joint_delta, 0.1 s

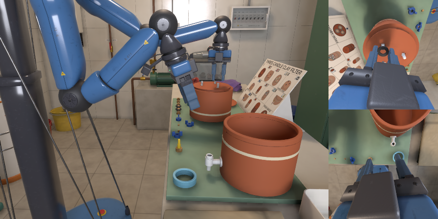R joints 15 -2 136 1 -113 -9, 426 -302 1027, 34 -7 -94, -9 -100 4, 62. L joints -17 50 54 0 -104 -103, 672 34 1018, 0 -1 -100, -86 51 0, 31. Torso joints 744. Base. Camera 216 -897 1223, 20 92 -33, 98 -22 -1

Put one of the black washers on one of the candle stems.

L499500481498517500497 B500500500
